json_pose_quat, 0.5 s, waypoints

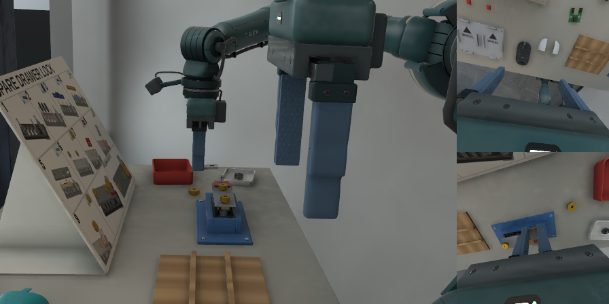R 501 -222 100, 1 0 -100, 0 -100 0, 17. L 437 342 253, 0 0 -100, 0 -100 0, 110. Base. Camera 521 709 360, -8 -97 -25, -100 7 5
{"right": {"position": [0.501, -0.222, 0.100], "rotation": [0.002, -1.000, -0.002, -0.003], "gripper": 0.017}, "left": {"position": [0.437, 0.342, 0.253], "rotation": [0.000, -1.000, 0.000, 0.000], "gripper": 0.110}, "base": [0.000, 0.000, 0.000]}

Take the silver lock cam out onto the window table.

{"right": {"position": [0.540, -0.211, 0.032], "rotation": [0.001, -1.000, -0.002, -0.026], "gripper": 0.010}, "left": {"position": [0.438, 0.342, 0.253]}}
